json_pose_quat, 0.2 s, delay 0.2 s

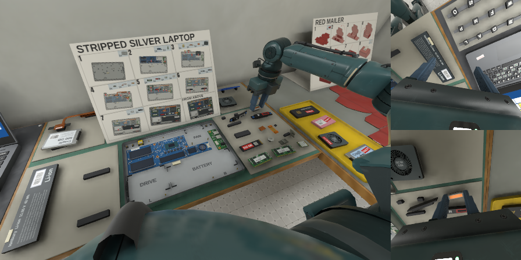R 491 -429 29, 0 0 -100, 8 -100 0, 35. L 369 368 110, 0 0 -100, 60 80 0, 92. Base. Head -20 46. Camera 105 -27 404, 66 -24 -72, -34 -94 0
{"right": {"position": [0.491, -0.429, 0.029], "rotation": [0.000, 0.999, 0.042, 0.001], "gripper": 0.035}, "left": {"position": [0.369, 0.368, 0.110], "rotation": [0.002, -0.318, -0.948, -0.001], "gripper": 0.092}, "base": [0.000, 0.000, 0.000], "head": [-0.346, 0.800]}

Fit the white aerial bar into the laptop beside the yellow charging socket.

{"right": {"position": [0.491, -0.426, 0.047], "gripper": 0.024}, "left": {"position": [0.369, 0.368, 0.109]}}
